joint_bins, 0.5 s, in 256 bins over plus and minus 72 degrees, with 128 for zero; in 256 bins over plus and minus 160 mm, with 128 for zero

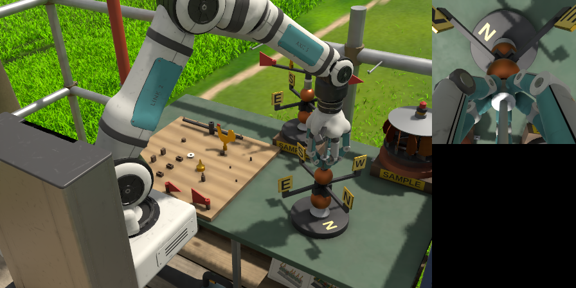R joints 27 25 102 0 52 -73, 537 -244 203, 0 0 -100, 71 71 0, 20, tips 0 -18 147, 17 -6 147, 11 14 147, -11 15 146, -17 -6 147. Torso joints 652. Base. Camera -421 -590 901, 68 49 -54, 56 -83 -5

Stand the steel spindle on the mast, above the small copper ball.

128 129 128 128 127 145 9 128 128 128 128 128 128 128 128 128 128 128 128 128 128 128 128 128 128 128
